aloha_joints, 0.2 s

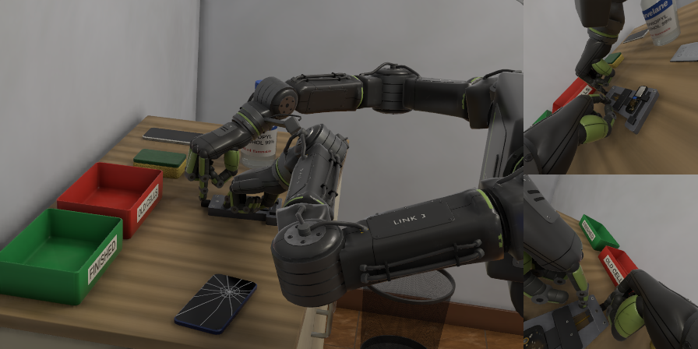R joints 74 47 -75 97 72 -43 10, 573 -127 27, 18 17 -97, 73 64 25, 0, tips 21 44 80, 17 49 125, 6 43 74, -10 40 66, -22 39 59. L joints 72 18 -79 109 35 -78 65, 471 -67 10, 13 -9 -99, -90 41 -15, 0, tips 33 -78 95, 29 -113 120, 5 -41 64, -10 -37 58, -22 -37 54. Torso joints 234. Camera 260 1212 617, 14 -92 -37, -98 -18 7
[1.251, 0.307, -1.384, 1.904, 0.605, -1.363, 1.132, 0.00, 0.033, -0.078, 0.095, 0.029, -0.113, 0.120, 0.005, -0.041, 0.064, -0.010, -0.037, 0.058, -0.022, -0.037, 0.054, 1.289, 0.829, -1.318, 1.690, 1.265, -0.743, 0.167, 0.00, 0.021, 0.044, 0.080, 0.017, 0.049, 0.125, 0.006, 0.043, 0.074, -0.010, 0.040, 0.066, -0.022, 0.039, 0.059, 0.234]

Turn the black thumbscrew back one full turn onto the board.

[1.248, 0.291, -1.400, 1.858, 0.663, -1.391, 1.109, 0.00, 0.033, -0.079, 0.095, 0.023, -0.081, 0.127, 0.005, -0.041, 0.064, -0.010, -0.038, 0.058, -0.022, -0.038, 0.055, 1.312, 0.829, -1.306, 1.691, 1.286, -0.775, 0.163, 0.00, 0.021, 0.044, 0.080, 0.017, 0.046, 0.124, 0.007, 0.044, 0.074, -0.010, 0.040, 0.066, -0.022, 0.039, 0.059, 0.234]
